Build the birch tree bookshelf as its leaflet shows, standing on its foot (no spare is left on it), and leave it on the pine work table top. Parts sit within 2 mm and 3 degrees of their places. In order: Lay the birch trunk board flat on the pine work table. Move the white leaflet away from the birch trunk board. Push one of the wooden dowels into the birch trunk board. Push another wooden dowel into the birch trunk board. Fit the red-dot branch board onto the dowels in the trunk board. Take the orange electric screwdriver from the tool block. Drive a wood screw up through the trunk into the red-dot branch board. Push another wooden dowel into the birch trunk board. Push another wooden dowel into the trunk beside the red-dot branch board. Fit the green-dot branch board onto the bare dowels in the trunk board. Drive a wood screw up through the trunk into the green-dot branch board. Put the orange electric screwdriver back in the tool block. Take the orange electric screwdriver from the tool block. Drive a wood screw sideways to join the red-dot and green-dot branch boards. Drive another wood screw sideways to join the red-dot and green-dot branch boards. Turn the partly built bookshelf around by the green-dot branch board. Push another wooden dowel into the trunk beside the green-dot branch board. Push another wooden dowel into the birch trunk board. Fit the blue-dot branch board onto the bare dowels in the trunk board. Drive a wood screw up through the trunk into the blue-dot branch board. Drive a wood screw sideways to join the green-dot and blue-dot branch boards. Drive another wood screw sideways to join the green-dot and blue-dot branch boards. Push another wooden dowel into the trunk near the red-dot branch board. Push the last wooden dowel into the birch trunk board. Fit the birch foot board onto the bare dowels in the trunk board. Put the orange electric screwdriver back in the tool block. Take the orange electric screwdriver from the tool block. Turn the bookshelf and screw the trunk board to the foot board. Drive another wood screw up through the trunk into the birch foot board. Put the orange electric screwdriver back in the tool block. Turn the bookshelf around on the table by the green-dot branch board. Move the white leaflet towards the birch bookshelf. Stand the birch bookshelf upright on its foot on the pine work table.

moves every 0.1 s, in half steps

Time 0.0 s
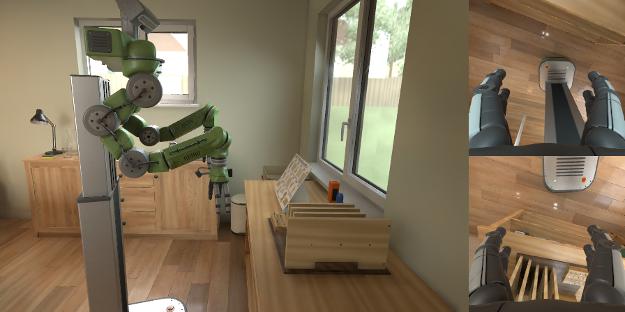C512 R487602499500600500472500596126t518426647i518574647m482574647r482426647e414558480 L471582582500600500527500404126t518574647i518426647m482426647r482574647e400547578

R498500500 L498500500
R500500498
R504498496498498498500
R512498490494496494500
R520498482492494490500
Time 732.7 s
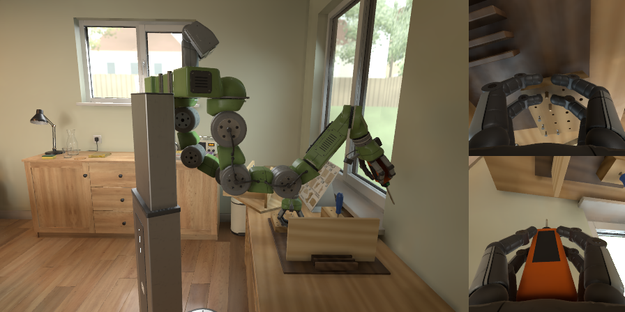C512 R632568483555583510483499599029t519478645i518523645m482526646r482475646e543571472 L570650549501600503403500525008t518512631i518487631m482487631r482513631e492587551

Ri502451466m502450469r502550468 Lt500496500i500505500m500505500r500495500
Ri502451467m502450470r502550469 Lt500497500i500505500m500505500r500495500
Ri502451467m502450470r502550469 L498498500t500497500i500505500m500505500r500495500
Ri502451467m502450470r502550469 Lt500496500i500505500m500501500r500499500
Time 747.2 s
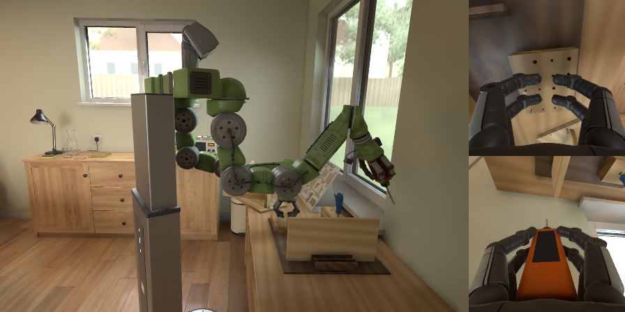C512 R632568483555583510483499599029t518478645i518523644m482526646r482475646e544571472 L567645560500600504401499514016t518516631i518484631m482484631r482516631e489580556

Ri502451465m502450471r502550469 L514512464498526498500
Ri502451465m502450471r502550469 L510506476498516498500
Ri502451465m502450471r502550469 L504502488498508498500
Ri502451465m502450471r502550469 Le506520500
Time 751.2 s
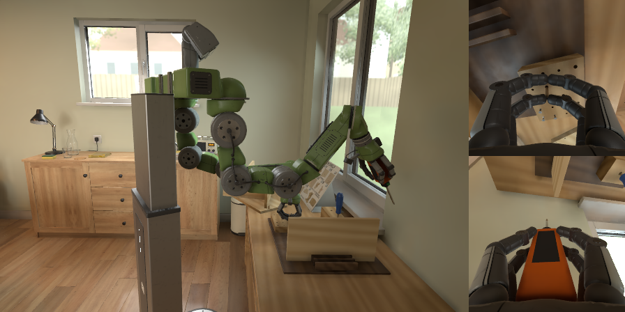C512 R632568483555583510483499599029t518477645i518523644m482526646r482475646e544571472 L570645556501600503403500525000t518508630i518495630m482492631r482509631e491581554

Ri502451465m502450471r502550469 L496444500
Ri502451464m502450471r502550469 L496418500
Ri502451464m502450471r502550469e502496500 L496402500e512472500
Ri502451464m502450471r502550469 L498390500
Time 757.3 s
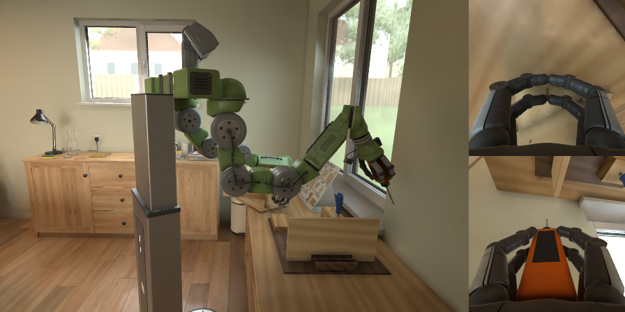C512 R632568483555583510483499599029t519478645i518523644m482526646r482475646e544571472 L572653622498600503419500441000t518508630i518495630m482493630r482509631e507569586

Ri502451464m502450471r502550469
Ri502451464m502450471r502550469
Ri502451465m502450472r502550469 L496504498t500501500i500499500m500501499r500498499
Ri502451465m502450472r502550469 Lt500504501i500494501m500496500r500502500
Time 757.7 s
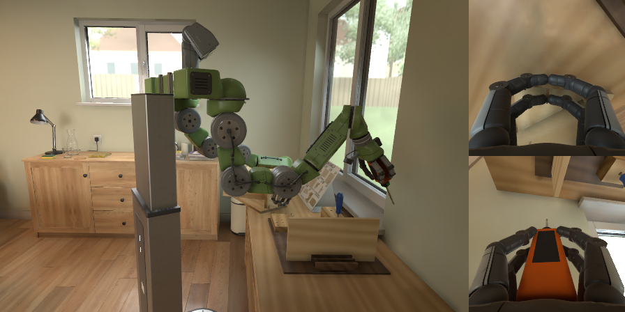C512 R632568483555583510483499599029t519478645i518523644m482526646r482475646e544571472 L572654622498600503419500441000t518508630i518494630m482492630r482509630e507569586

Ri502451464m502450471r502550469 Lt500506501i500491501m500493500r500505500
Ri502451464m502450471r502550469 Lr500506500
Ri502451464m502450471r502550469 Lr500504500
Ri502451465m502450472r502550469
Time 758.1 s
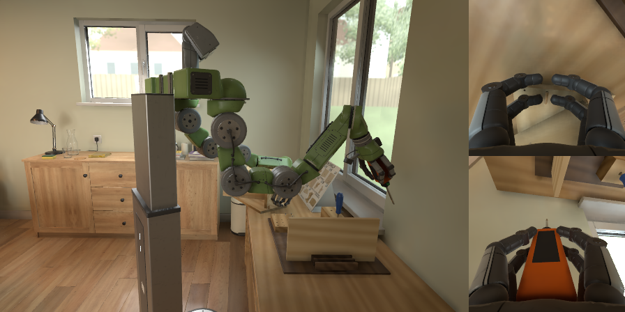C512 R632568483555583510483499599029t519478645i518523644m482526646r482475646e544571472 L572654622498600503419500441012t518514631i518486631m482486630r482514630e507569586

Ri502451465m502450472r502550469
Ri502451464m502450471r502550469
Ri502451464m502450471r502550469 L494492500
Ri502451464m502450471r502550469 L494488500
Ri502451465m502450472r502550469 L494488500
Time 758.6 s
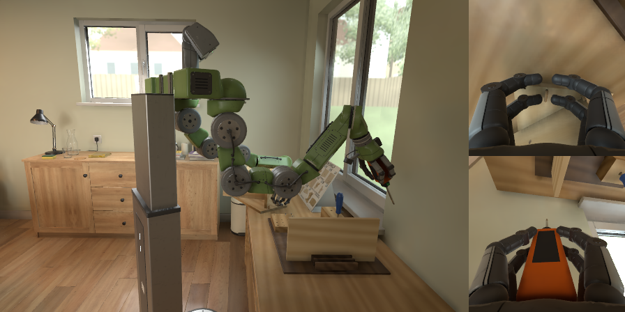C512 R632568483555583510483499599029t519478645i518523644m482526646r482475646e544571472 L572653622498600503419500441013t518514631i518485631m482486630r482514630e506569586

Ri502451465m502450472r502550469 L492488500
Ri502451464m502450471r502550469 L494490500
Ri502451464m502450471r502550469 L496492500
Ri502451464m502450471r502550469 L496496500
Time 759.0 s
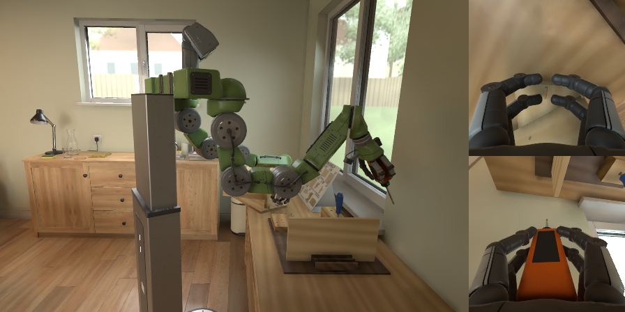C512 R632568483555583510483499599029t519478645i518523644m482526646r482475646e544571472 L571651622498600503419500441013t518514631i518485631m482486630r482514630e505569586

Ri502451465m502450472r502550469
Ri502451465m502450472r502550469 Lt500499500i500501500
Ri502451464m502450471r502550469 Lt500494500i500505500m500505500r500495500
Ri502451464m502450471r502550469
Ri502451464m502450471r502550469 Li500505500
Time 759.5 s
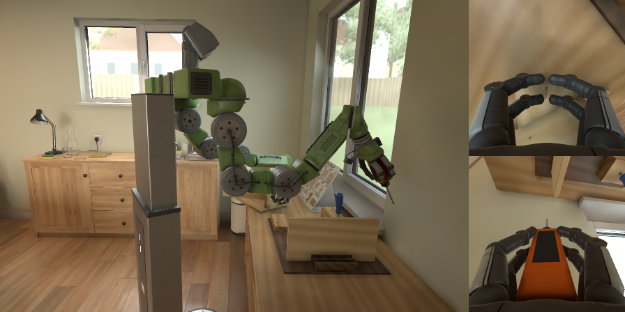C512 R632568483555583510483499599029t519478645i518523644m482526646r482475646e544571472 L571651623498600503419500441004t518509631i518489631m482489631r482511630e505569586

Ri502451465m502450472r502550469 Lt500496500i500505500m500505500r500495500
Ri502451465m502450472r502550469 Lt500497500i500505500m500505500r500495500
Ri502451465m502450472r502550469 Lt500496500i500505500m500505500r500495500
Ri502451464m502450471r502550469 L496500500t500499498i500504497m500503498r500497498
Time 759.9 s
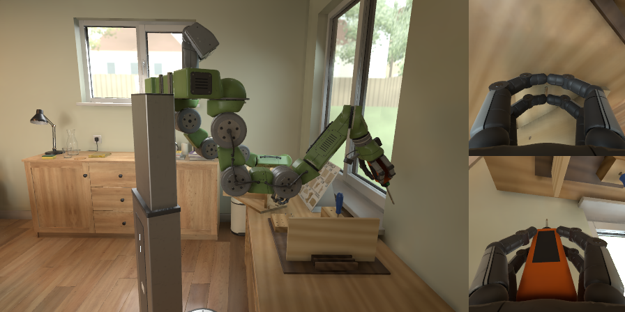C512 R632568483555583510483499599029t519478645i518523644m482526646r482475646e544571472 L571651623498600503419500441000t518506632i518493632m482493631r482507631e505569586

Ri502451464m502450471r502550469 L496506500t500498498i500505497m500504498r500496498
Ri502451464m502450471r502550469 L496510500t500497498
Ri502451465m502450472r502550469 L496510500
Ri502451465m502450472r502550469 L496510500
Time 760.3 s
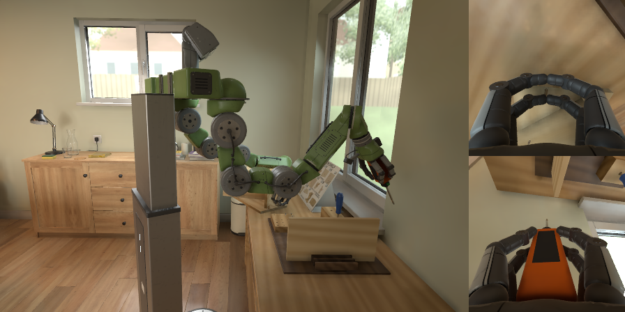C512 R632568483555583510483499599029t519478645i518523644m482526646r482475646e544571472 L571654623498600503419500441000t518506631i518494631m482494631r482506630e506569586

Ri502451465m502450472r502550469 L496510498
Ri502451464m502450471r502550469 L498508498t500498498i500504498
Ri502451464m502450471r502550469 L496506500
Ri502451464m502450471r502550469 L496504500
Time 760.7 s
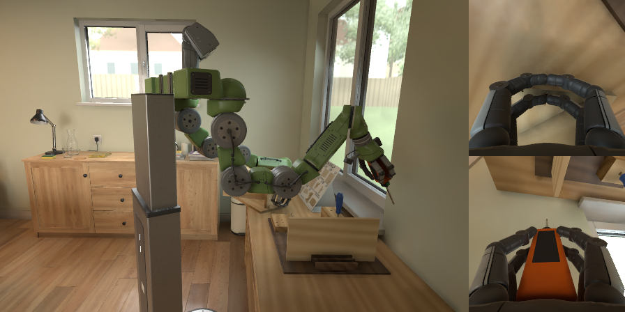C512 R632568483555583510483499599029t519478645i518523644m482526646r482475646e544571472 L571656623498600503419500441000t518506630i518494631m482494631r482506630e506570586

Ri502451465m502450472r502550469 L496502500t500499499i500503498
Ri502451465m502450472r502550469 Lm500503498r500497498
Ri502451465m502450472r502550469
Ri502451464m502450471r502550469
Ri502451464m502450471r502550469
Ri502451465m502450472r502550469 Lr500498499
Ri502451465m502450472r502550469 L496494500
Ri502451465m502450472r502550469 L496488498m500502499
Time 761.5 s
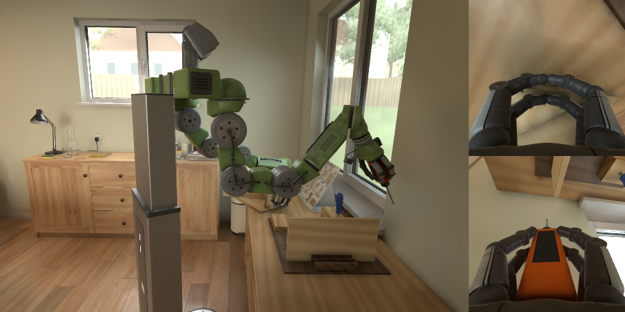C512 R632568483555583510483499599029t519478645i518523644m482526646r482475646e544571472 L571656623498600503419500441000t518507630i518494631m482494630r482506630e506570586

Ri502451464m502450471r502550469 L498482498
Ri502451464m502450471r502550469 L498476498
Ri502451465m502450472r502550469 L496474498t500499499
Ri502451465m502450472r502550469 L496472500
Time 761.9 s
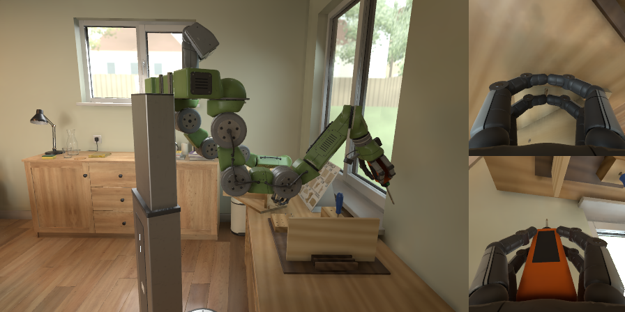C512 R632568483555583510483499599029t519478645i518523644m482526646r482475646e544571472 L571652622498600503419500441000t518507630i518494630m482494630r482506630e505569586

Ri502451465m502450472r502550469 L496474500
Ri502451464m502450471r502550469 L496476500
Ri502451464m502450471r502550469 L496480498
Ri502451464m502450472r502550469 L496486498
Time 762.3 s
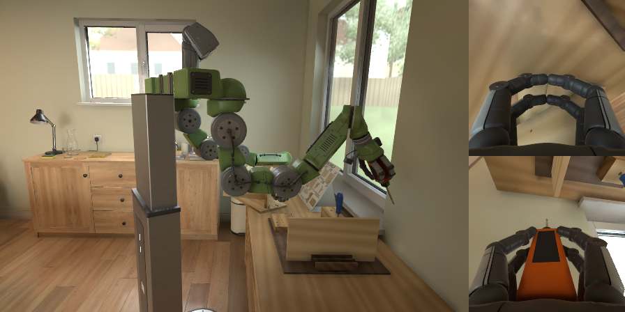C512 R632568483555583510483499599029t519478645i518523644m482526646r482475646e544571472 L571647622498600503419500441000t518507630i518494630m482494630r482506630e505568585

Ri502451465m502450472r502550469 Lt500500499i500500499m500501499r500499499
Ri502451465m502450472r502550469 Lt500505500i500495500m500496500r500504500
Ri502451465m502450472r502550469 Lt500509500i500490500m500491500r500509500
Ri502451464m502450472r502550469 Lt500509500i500490500m500490500r500510500
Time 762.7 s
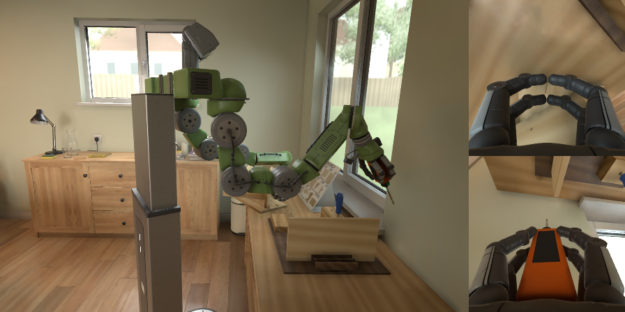C512 R632568483555583510483499599029t519478645i518523644m482526646r482475646e544571472 L571646622498600503419500441005t518511630i518490630m482491630r482509630e505568585

Ri502451464m502450472r502550469 Lt500506500
Ri502451464m502450472r502550469 Lt500502500m500497500r500503500
Ri502451465m502450472r502550469
Ri502451465m502450472r502550469
Ri502451464m502450472r502550469 Lt500499500i500501500
Ri502451464m502450472r502550469 Lm500501500r500499500
Ri502451464m502450472r502550469
Ri502451465m502450472r502550469
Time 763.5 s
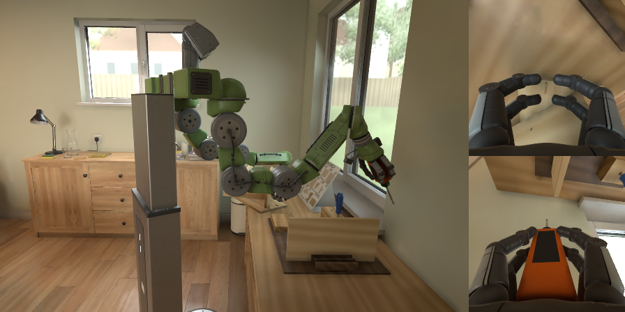C512 R632568483555583510483499599029t519478645i518523644m482526646r482475646e544571472 L571646622498600503419500441016t518516630i518484630m482485630r482516630e505568585

Ri502451465m502450472r502550469
Ri502451464m502450472r502550469 L496500500
Ri502451464m502450472r502550469 L496506502500502500500
Ri502451464m502450472r502550469 L494512502500504500500
Ri502451464m502450472r502550469 L492518502500506498500
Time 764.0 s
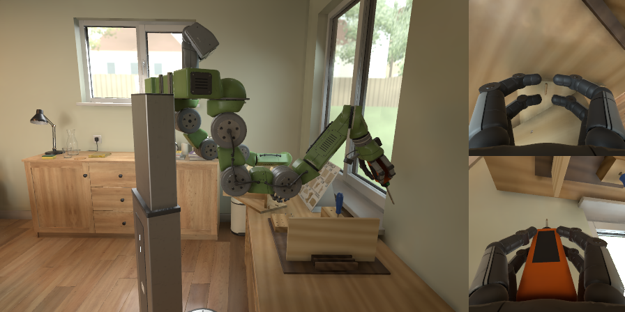C512 R632568483555583510483499599029t519478645i518523644m482526646r482475646e544571472 L571648623498600503418500443016t518516630i518484630m482485630r482515630e505568586

Ri502451464m502450472r502550469 L492520504500508498500
Ri502451464m502450472r502550469 L492520504500508500500
Ri502451464m502450472r502550469 L494518502500508500500
Ri502451464m502450472r502550469 L494518502498506498500
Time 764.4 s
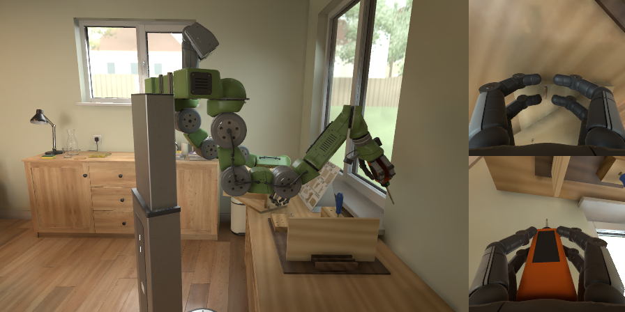C512 R632568483555583510483499599029t519478645i518523644m482526646r482475646e544571472 L570653623499600502415500448016t518516630i518484630m482485630r482515630e505570586

Ri502451464m502450472r502550469 L496512502498504498500
Ri502451464m502450472r502550469 L496508502500504500500
Ri502451464m502450472r502550469 L496504500
Ri502451464m502450472r502550469
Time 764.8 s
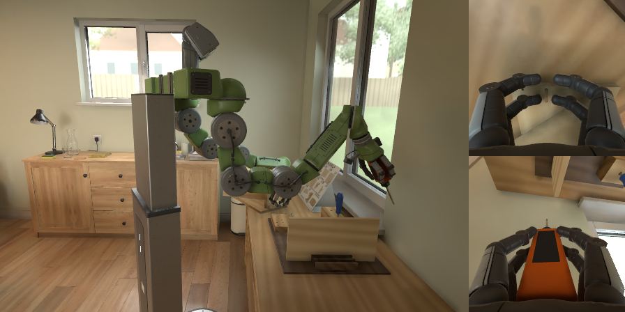C512 R632568483555583510483499599029t519478645i518523644m482526646r482475646e544571472 L570655624499600502414500449016t518516630i518484630m482485630r482515630e505570587

Ri502451464m502450472r502550469 L496498500
Ri502451464m502450472r502550469
Ri502451464m502450472r502550469
Ri502451464m502450472r502550469
Ri502451464m502450472r502550469 L496502498
Ri502451464m502450472r502550469 L496504498500500498500
Ri502451464m502450472r502550469 L496506500
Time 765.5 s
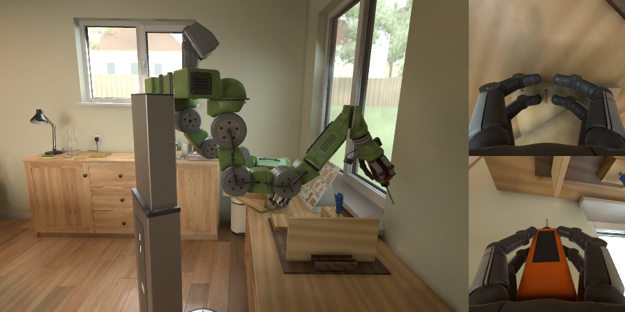C512 R632568483555583510483499599029t519478645i518523644m482526646r482475646e544571472 L570656624499600502414500449016t518516630i518484630m482485630r482515630e505571587

Ri502451464m502450472r502550469 L496506500
Ri502451464m502450472r502550469 L496506500
Ri502451464m502450472r502550469 L496504500498500500500
Ri502451464m502450472r502550469 L498502500
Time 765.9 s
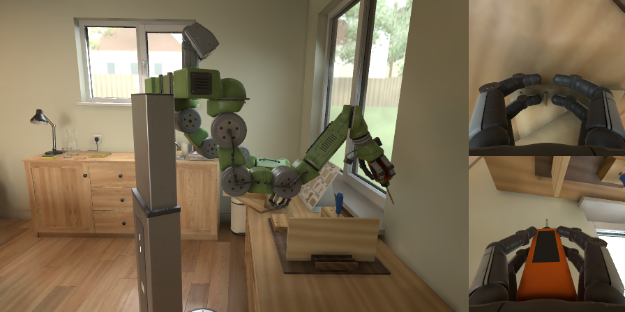C512 R632568483555583510483499599029t519478645i518523644m482526646r482475646e544571472 L570658624499600502414500449016t518516630i518484630m482485630r482515630e505571587

Ri502451464m502450472r502550469
Ri502451464m502450472r502550469
Ri502451464m502450472r502550469 Le496510498
Ri502451464m502450472r502550469
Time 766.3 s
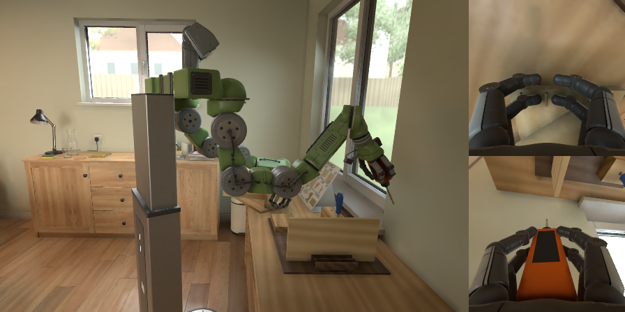C512 R632568483555583510483499599029t519478645i518523644m482526646r482475646e544571472 L570658624499600501414500449016t518516630i518484630m482485630r482515630e506571587

Ri502451464m502450472r502550469
Ri502451464m502450472r502550469
Ri502451464m502450472r502550469
Ri502451464m502450472r502550469 L496500500
Ri502451464m502450472r502550469
Ri502451464m502450472r502550469 L496500498
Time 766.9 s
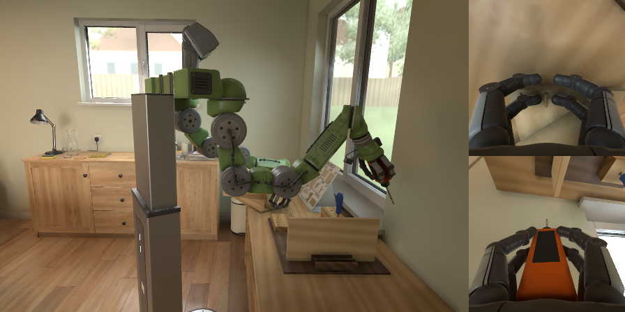C512 R632568483555583510483499599029t519478645i518523644m482526646r482475646e544571472 L570658624499600501414500449016t518516630i518484630m482485630r482515630e506571587

Ri502451464m502450472r502550469 L496500498
Ri502451464m502450472r502550469 L496502500
Ri502451464m502450472r502550469 L496500500
Ri502451464m502450472r502550469
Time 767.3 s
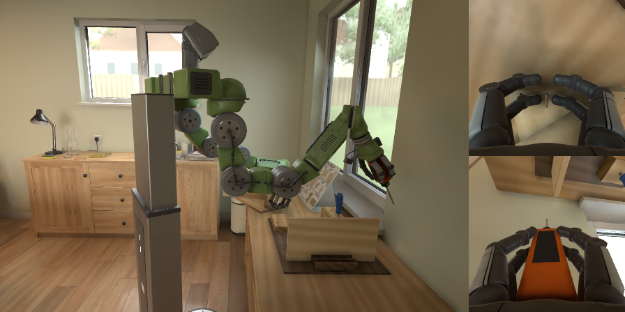C512 R632568483555583510483499599029t519478645i518523644m482526646r482475646e544571472 L570659624499600501414500449016t518516630i518484630m482485630r482515630e506571587

Ri502451464m502450472r502550469 Lr500500501
Ri502451464m502450472r502550469 Lm500499501
Ri502451464m502450472r502550469 Lm500500501
Ri502451464m502450472r502550469 Lt500495501i500504501m500504501r500496501
Ri502451464m502450472r502550469 Lt500495500r500495500
Ri502451464m502450472r502550469 Li500505500m500505500r500495500
Ri502451464m502450472r502550469 Lt500496500i500505500m500505500r500495500
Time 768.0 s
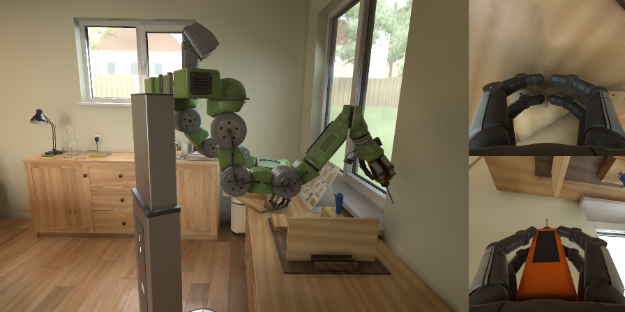C512 R632568483555583510483499599029t519478645i518523644m482526646r482475646e544571472 L570658624499600501414500449008t518511631i518488631m482488631r482511630e506571587

Ri502451464m502450472r502550469 Li500505500m500505500r500495500
Ri502451464m502450472r502550469 Lt500497500i500505500m500505500r500495500
Ri502451464m502450472r502550469 Lt500496500i500505500m500499500r500501500
Ri502451464m502450472r502550469 Lt500496500m500499500r500501500
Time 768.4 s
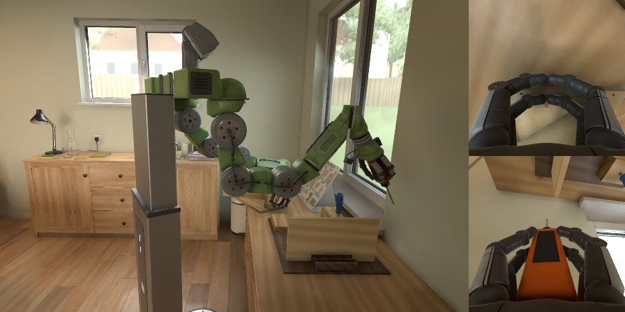C512 R632568483555583510483499599029t519478645i518523644m482526646r482475646e544571472 L570658624499600502414500449000t518508631i518493631m482491631r482508631e506571587

Ri502451464m502450472r502550469 Lt500500499i500502499m500502499r500498499
Ri502451464m502450472r502550469 Lt500500498i500503497m500504498r500496498
Ri502451464m502450472r502550469 Li500503497m500504499
Ri502451464m502450472r502550469 Lt500498499i500503498m500505499r500495499
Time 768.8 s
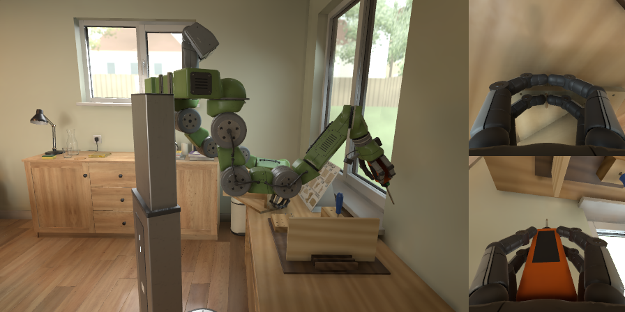C512 R632568483555583510483499599029t519478645i518523644m482526646r482475646e544571472 L570659624499600501414500449000t518508630i518494630m482491630r482508630e506571587

Ri502451464m502450472r502550469 Lr500495499
Ri502451464m502450472r502550469
Ri502451464m502450472r502550469
Ri502451464m502450472r502550469
Ri502451464m502450472r502550469
Ri502451464m502450472r502550469
Ri502451464m502450472r502550469 Le502490504
